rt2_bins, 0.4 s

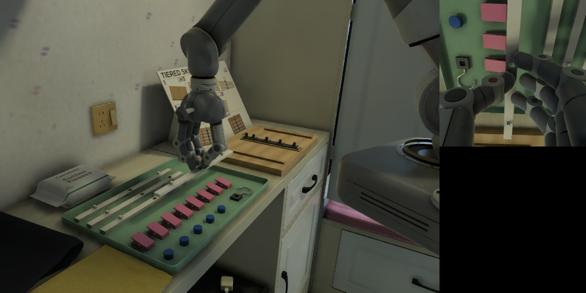R 474 271 91, -1 1 -100, 88 47 0, 5, tips 0 -9 174, 30 9 176, 0 19 178, -30 9 176. Base. Camera -228 649 418, 80 -49 -34, -51 -86 2

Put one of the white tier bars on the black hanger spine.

0 145 57 128 127 129 128 255 128 128 128 128 128 128 128 128 128 128 128 128 128 128 128
